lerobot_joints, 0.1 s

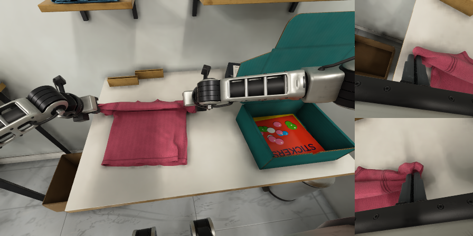R joints 78 37 -102 103 -147 65 86, 541 -139 829, 65 -2 -76, -2 -100 0, 3. L joints 48 52 -62 100 -139 59 56, 550 246 821, 59 -8 -80, 5 -99 14, 3. Torso joints 379. Base. Head -8 50. Camera 116 -11 1248, 64 -9 -77, -14 -99 0
{"right_j1.pos": 77.7, "right_j2.pos": 37.0, "right_j3.pos": -102.3, "right_j4.pos": 103.4, "right_j5.pos": -147.1, "right_j6.pos": 65.4, "right_j7.pos": 86.4, "right_grip.pos": 3, "left_j1.pos": 48.0, "left_j2.pos": 51.8, "left_j3.pos": -61.7, "left_j4.pos": 100.4, "left_j5.pos": -139.0, "left_j6.pos": 58.8, "left_j7.pos": 55.6, "left_grip.pos": 2, "t1.pos": 379.2, "forward.pos": 0.0, "left.pos": 0.0, "turn_left.pos": 0.0, "pan.pos": -8.0, "tilt.pos": 50.1}

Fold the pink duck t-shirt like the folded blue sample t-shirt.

{"right_j1.pos": 77.6, "right_j2.pos": 35.5, "right_j3.pos": -102.9, "right_j4.pos": 101.1, "right_j5.pos": -145.8, "right_j6.pos": 65.3, "right_j7.pos": 85.9, "right_grip.pos": 0, "left_j1.pos": 49.6, "left_j2.pos": 50.5, "left_j3.pos": -62.9, "left_j4.pos": 97.6, "left_j5.pos": -136.3, "left_j6.pos": 59.2, "left_j7.pos": 53.9, "left_grip.pos": 0, "t1.pos": 379.3, "forward.pos": -0.2, "left.pos": 0.0, "turn_left.pos": 0.0, "pan.pos": -7.9, "tilt.pos": 50.1}
